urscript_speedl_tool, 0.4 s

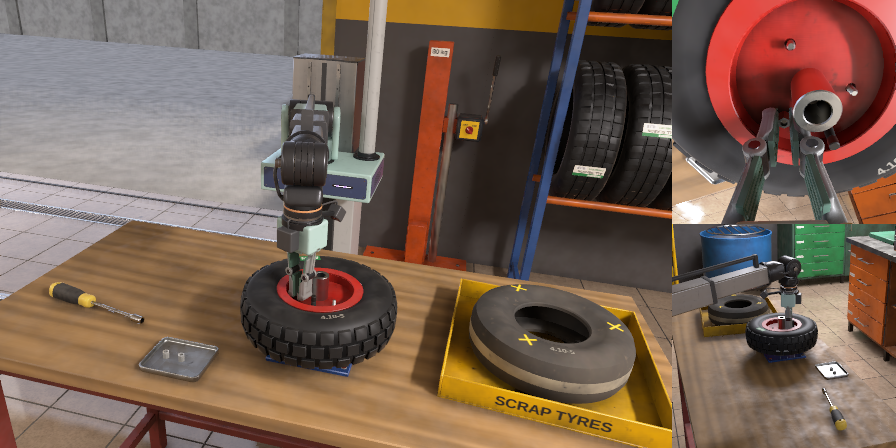R -38 462 794, 0 100 0, 80 0 -60, 9. Base. Camera 586, 2 39 92, 100 -5 0

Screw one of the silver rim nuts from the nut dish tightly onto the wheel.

speedl(in_tool([0.000, 0.000, 0.000, 0.00, 0.00, 2.04]), a=5)
rq_move(254)
set_base([0.000, 0.000, 0.000])
